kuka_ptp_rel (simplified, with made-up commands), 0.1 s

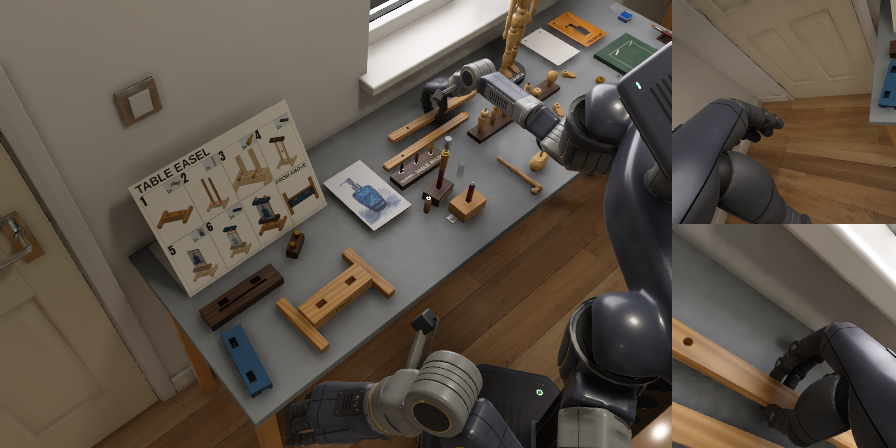R joints 89 48 -58 53 43 -48 -6, 378 -700 38, 0 0 -100, 75 -67 0, 18, tips 15 29 124, 24 62 126, 6 63 125, -10 41 57, -21 41 52. L joints 81 89 -49 106 85 -96 22, 421 363 428, 0 0 -100, -100 0 0, 96, tips 15 12 123, 21 -106 124, 4 -106 125, -13 -107 122, -28 -104 102. Torso joints 626. Base. Camera 363 648 1268, 13 -59 -80, -98 -21 0

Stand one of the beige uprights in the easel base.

R: PTP_REL {A1 0.06, A2 0.13, A3 0.07, A4 0.28, A5 -0.04, A6 -0.34, A7 0.12}
R: GRIP(3.2)
